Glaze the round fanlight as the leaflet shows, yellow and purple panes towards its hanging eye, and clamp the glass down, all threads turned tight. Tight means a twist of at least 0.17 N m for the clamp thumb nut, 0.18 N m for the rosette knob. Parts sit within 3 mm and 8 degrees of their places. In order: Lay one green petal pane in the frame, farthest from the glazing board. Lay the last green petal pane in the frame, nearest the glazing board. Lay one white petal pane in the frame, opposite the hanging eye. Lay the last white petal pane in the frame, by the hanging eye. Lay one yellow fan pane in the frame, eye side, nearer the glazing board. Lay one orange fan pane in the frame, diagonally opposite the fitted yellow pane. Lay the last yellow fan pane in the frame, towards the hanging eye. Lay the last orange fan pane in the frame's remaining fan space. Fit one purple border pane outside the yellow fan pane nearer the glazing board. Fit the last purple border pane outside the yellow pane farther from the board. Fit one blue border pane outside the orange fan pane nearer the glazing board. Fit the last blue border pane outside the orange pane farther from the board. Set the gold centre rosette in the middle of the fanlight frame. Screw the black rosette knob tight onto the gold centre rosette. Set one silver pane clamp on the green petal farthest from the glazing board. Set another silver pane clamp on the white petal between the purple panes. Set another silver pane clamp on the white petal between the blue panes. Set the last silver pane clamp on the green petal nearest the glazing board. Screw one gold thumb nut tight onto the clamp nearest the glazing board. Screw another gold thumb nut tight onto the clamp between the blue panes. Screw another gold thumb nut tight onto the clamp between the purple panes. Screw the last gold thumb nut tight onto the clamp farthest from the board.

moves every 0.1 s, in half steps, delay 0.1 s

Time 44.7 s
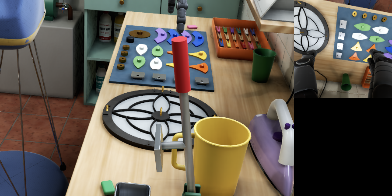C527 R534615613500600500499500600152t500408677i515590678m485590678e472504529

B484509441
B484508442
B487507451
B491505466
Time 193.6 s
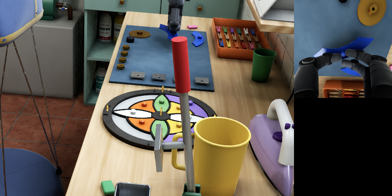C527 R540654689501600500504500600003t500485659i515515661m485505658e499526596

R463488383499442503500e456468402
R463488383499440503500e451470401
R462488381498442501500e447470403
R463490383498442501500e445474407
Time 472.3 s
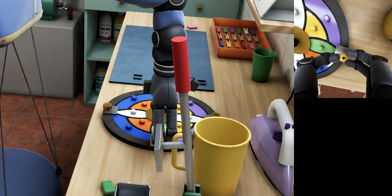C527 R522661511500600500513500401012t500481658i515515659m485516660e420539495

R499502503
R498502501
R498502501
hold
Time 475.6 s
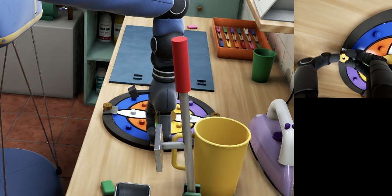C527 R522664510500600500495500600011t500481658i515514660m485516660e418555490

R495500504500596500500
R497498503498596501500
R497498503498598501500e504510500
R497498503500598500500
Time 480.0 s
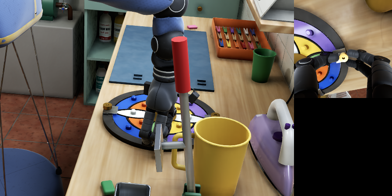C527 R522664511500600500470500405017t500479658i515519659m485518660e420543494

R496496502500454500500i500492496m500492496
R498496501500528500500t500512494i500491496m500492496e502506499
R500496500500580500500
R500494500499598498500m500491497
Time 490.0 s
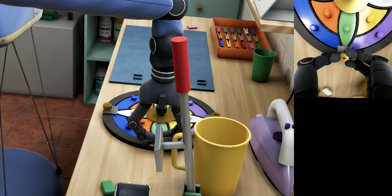C527 R521665511500600501599500487011t500482658i515516659m485516659e417560489

R501496502498596501500t500501500i500500501m500500501e504510500
R501496502500586500500t500498500i500502500m500502500
R500496500500518500500t500497500i500503500m500503500
R497498499500446500500i500503499m500503499
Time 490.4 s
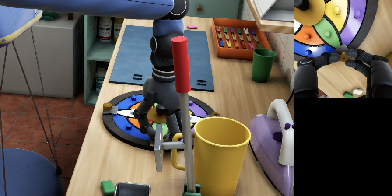C527 R521665511500600500568500427013t500481658i515516660m485517660e417562489

R498498501500408500500e501490502
R498496501500402500500m500501500
R498494501500402500500
R498496501502404499500t500500499e503496501
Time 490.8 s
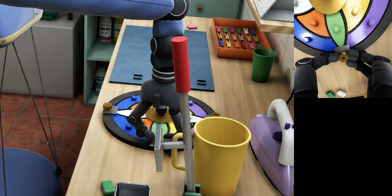C527 R521665511500600500596500472019t500478658i515519659m485520659e418561490

R498498501502404499500
R498496501500404500500t500499500i500501501
R498496501500404500500m500501501e506490504
R501496502500402500500t500500501
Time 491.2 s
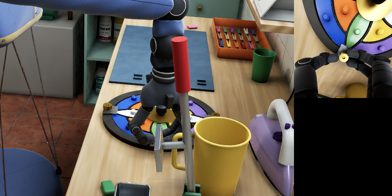C527 R521665511500600500591500542019t500478658i515519659m485520659e417559490

R501496502499402498500
R498498501500402500500i500501500e506490504
R498496501500404500500
R502494504500404500500
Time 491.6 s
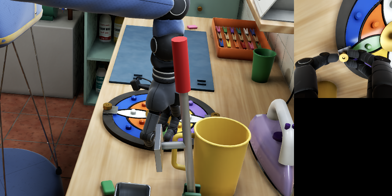C527 R521665510500600500541500591020t500478658i515520660m485521660e418557490

R500496504500402500500
R499498503500402500500e506490504
R499496503500402500500
R499496503500404500500
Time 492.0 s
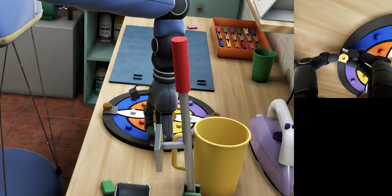C527 R522665510499600500470500595020t500478659i515521660m485521660e419554491

R499496503502402499500e503490503
R499496503502404499500
R500496504499402498500
R497496503499404498500e504488505
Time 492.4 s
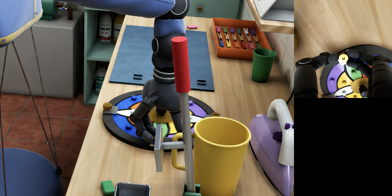C527 R522665511500600500415499553020t500478659i515521660m485521660e419551492

R499496503500404500500
R500496504500404500500
R498496505500404500500e503490503
R497496503500402500500
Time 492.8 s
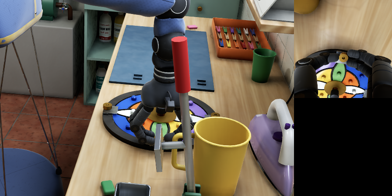C527 R522665511500600500401500484020t500478659i515521660m485521660e420549492

R497496503502402499500
R496498502502404499500t500501499m500499500e504490505
R496496502500404500500t500503498i500498499m500498499
R497496503500404500500t500505498i500496499m500496499
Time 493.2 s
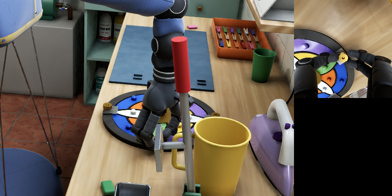C527 R522665511500600500437500423020t500478659i515521660m485521660e420546493

R497496503502402499500t500509496i500493497m500493497e502482505
R496496502502402499500t500513494i500491496m500491496
R496496502499424498500t500512494m500492496
R497496499499464498500t500512494i500492497m500492497
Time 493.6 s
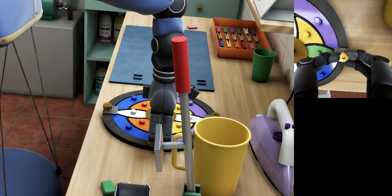C527 R522665511500600500504500400012t500481657i515517658m485516658e421541495

R497494499500490500500i500492497
Rt500512494m500491497
Rm500492496
R499496498500524500500t500511495
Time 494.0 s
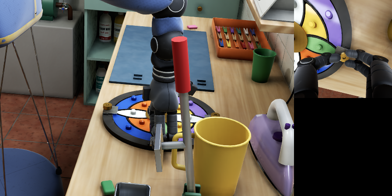C527 R522665512500600500521500402010t500482657i515516659m485515659e421541495

R499496498500562500500t500510495i500493497m500493497
R499496498500590500500i500494497e499522494
R499496498500598500500t500509495m500494497
R499496498498600501500i500495497
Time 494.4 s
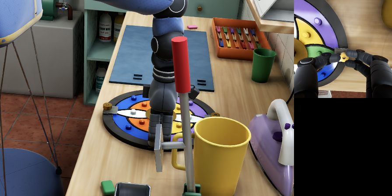C527 R522665512500600500484500401010t500482658i515515659m485515659e420543494

R497496499498600501500e500518496
R497496499499602498500m500495497
R497496499499602498500t500508496
R497496497500600500500e500520496
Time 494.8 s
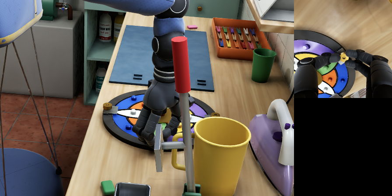C527 R522665511500600500423500437011t500482658i515515659m485516659e420546493

R496496500498600501500
R496496500498600501500e504516498
R496496500500600500500
R496496500500600500500
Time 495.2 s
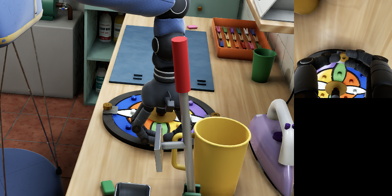C527 R522665511500600500400500503011t500482658i515515659m485516659e419549492

R496496500500600500500e501514497
R494496501500600500500
R495496502498600501500
R495496502498602501500e501516497
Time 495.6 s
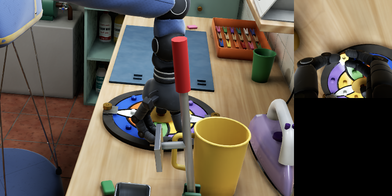C527 R522665510500600500426500568011t500482658i515515659m485516659e419552491

R495496502500600500500
R495496502500600500500
R495496502500600500500e502512499
R495496504500600500500
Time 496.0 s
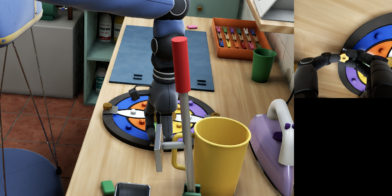C527 R522665510500600500489500599011t500482658i515516659m485516659e418555491

R497496503500598500500
R497496503500602500500
R497496503498600501500e504510500
R497496503498600501500t500509495
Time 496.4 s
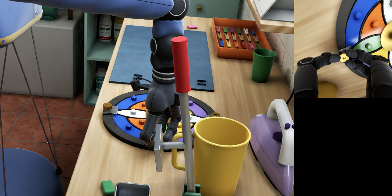C527 R521665510500600500558500582011t500482658i515516659m485516659e417558490

R500496504500598500500
R500496504500598500500
R499496503500598500500e502510499
R499496503500598500500
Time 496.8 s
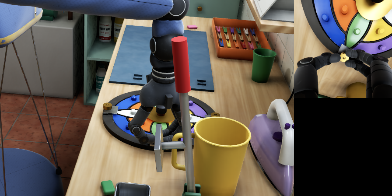C527 R521665511500600500597500522011t500482658i515516659m485516659e417560490

R501494502500598500500
R501494502500596500500t500505498i500497499m500497499e502510499
R501496502500598500500t500501500i500499500m500499500
R501496502500586500500t500498500i500502500m500501500
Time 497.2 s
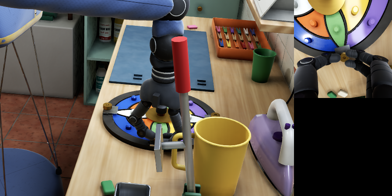C527 R521665511500600500588500453011t500482658i515516659m485516659e417562489

R500496500500518500500t500497500i500503500m500503500
R499496498500444500500t500498499e503496501
R498496501500408500500i500502500
R498496501500402500500t500500499e503488503
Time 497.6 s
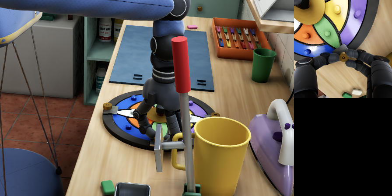C527 R521665511500600501580500440017t500479658i515518659m485518659e417562489

R498496501500402500500
R498496501500402500500
R498496501500402500500e503496501
R498496501500404500500
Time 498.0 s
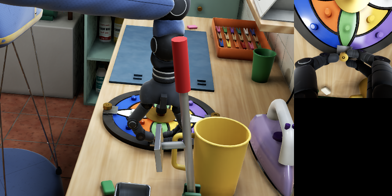C527 R521665511500600500600500508018t500478657i515519659m485519659e418560490

R499496503500402500500e503490503
R499498503502402499500
R499496503502404499500e503490503
R500496500500404500500t500500501i500501500m500501500
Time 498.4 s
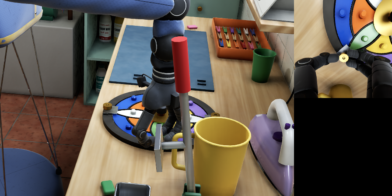C527 R521665511500600500570500571018t500478657i515519659m485519659e418558490

R501496502500402500500t500499501
R501496502500402500500e506490504
R499496503499402498500
R500496504499404498500m500501500
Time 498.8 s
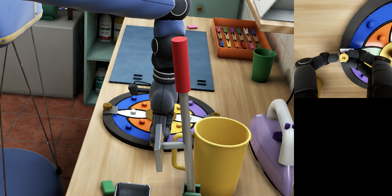C527 R522665510499600500506500600019t500478658i515520659m485520659e418555491

R497496503500404500500e506492504
R499496503500402500500i500501501m500501501
R501496502500404500500
R499498503500404500500e506490504
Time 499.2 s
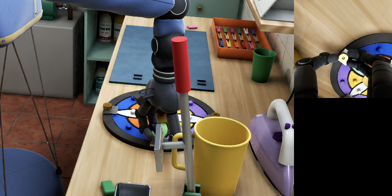C527 R522665511500600500439500579020t500477658i515520659m485521660e419553491

R499496503500402500500
R499494503500402500500
R498496505502402499500e504486505
R498496505502402499500
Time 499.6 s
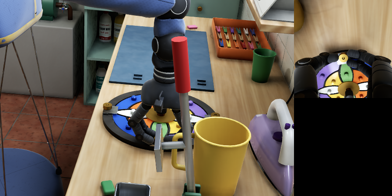C527 R522665511499600500402500519021t500477658i515521660m485521660e419551492

R499496503499402498500
R497496503499404498500
R497496503500402500500e504488505
R497496503500402500500t500502499i500499499m500499499
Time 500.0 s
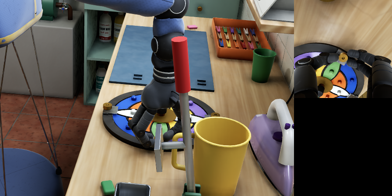C527 R522665511500600500413500450021t500477658i515521660m485521660e419548493

R499496503500402500500t500504499i500497499m500497499
R496498502500404500500t500506498i500495498m500495498e507486506
R497496503502402499500t500509496i500493497m500493497
R495496502502402499500t500512494i500491496m500491496
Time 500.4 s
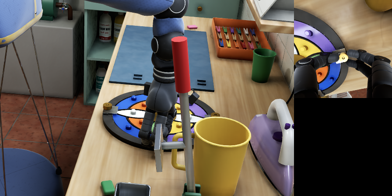C527 R522665511500600500468500405017t500479658i515519659m485519659e420544494

R496498500500446500500m500491495
R496496502500524500500t500512494i500492497m500489496e505502502
R498496501500580500500
R498496501500598500500t500513494i500492497m500488495
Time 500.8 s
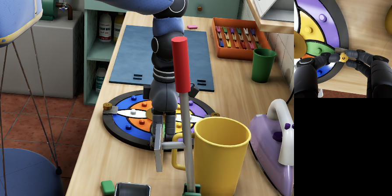C527 R522665511500600500500500400014t500481658i515516658m485519659e421542494

R496496500500600500500i500491497
R496496500500602500500i500491496e500518496
R496498500498604501500
R496498502498602501500
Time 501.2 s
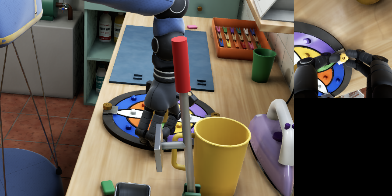C527 R522665511500600500434500424012t500481658i515515659m485517660e420545493

R496498502500602500500
R495498502500602500500e500520496
R495496502500602500500
R496496502500602500500
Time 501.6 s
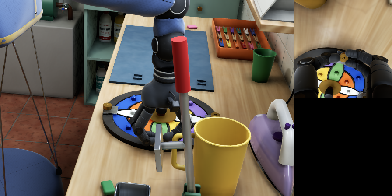C527 R522665511500600500401500488012t500481658i515515659m485517660e419549492

R496496502500602500500e501516497
R496496502500602500500
R497496503500602500500
R497496503500602500500e504516498
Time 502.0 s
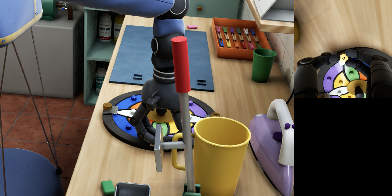C527 R522665510500600500418500557012t500481658i515515659m485517660e419552491

R497496503500604500500
R497496503500602500500
R497496503500602500500e504518498
R499496503500600500500
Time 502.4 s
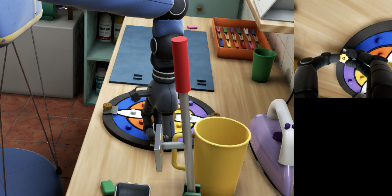C527 R521665510500600500478500598012t500482658i515515659m485517660e418555490

R499496503500600500500e504512500
R499496503500598500500
R499496503498600501500
R499496503498600501500e504510500
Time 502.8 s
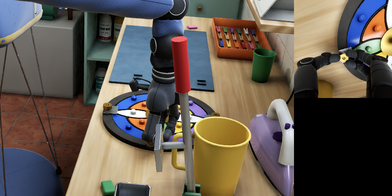C527 R521665511500600500549500587012t500482658i515515659m485517660e418557490

R501496502500600500500
R501496502499598498500
R500496500499602498500e499512498
R500496500500602500500
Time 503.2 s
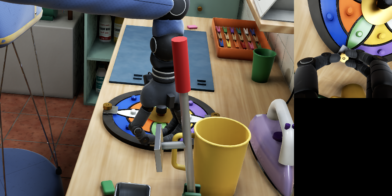C527 R521665511500600500594500533011t500482658i515515659m485517660e417560490

R502496499500600500500m500488494
R501496497500572500500
R498496496500534500500
Ri500495497
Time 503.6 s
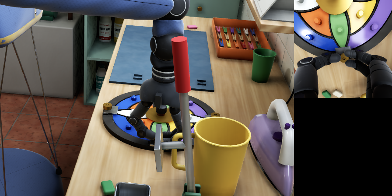C527 R521665512500600500595500469010t500482657i515512659m485517660e417562490

hold
hold
R498496496498542501500e503500501
R498496496498584501500
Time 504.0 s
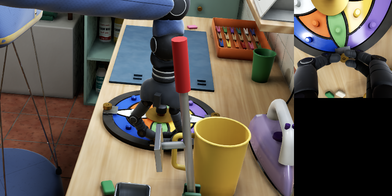C527 R521665512500600501593500463010t500483658i515512659m485518660e417562489

R498496496499576498500
R498496495499538498500i500498497m500485492
R495496494500512500500
R496496495500504500500
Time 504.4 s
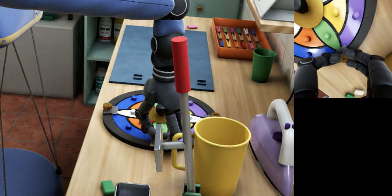C527 R522665512500600500571500429009t500483658i515509658m485519660e418563489

Ri500500499
hold
R495496494
hold
Ri500501499m500485492
Rt500505498m500492497
Rt500499500i500501500m500499500
Rt500498500i500502500m500501500
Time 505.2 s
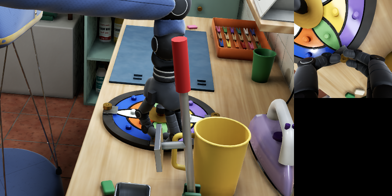C527 R522665512500600500570501429009t500483658i515509658m485519660e418563490

Rt500497500i500504500m500503500
Rt500496500i500505500m500504500
Rt500495501i500513502m500505500
Ri500515503m500503500
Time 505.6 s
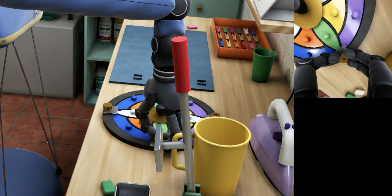C527 R522665512500600500570500429015t500478658i515510657m485523661e418563490

Rt500498500i500516503m500499499
Ri500511502
Ri500502501
Ri500497500m500499500
